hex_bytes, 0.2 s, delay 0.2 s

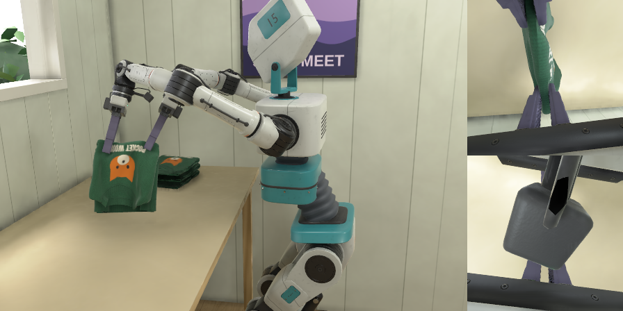R -280 329 1418, -45 84 -30, -18 24 95, 11. L -407 331 1393, -27 92 -29, 19 -25 -95, 14. Base. Camera 1379, -1 25 97, 100 2 0

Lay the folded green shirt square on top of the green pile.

8018097F4800800800F367FC7F6802800800800F068008006A8
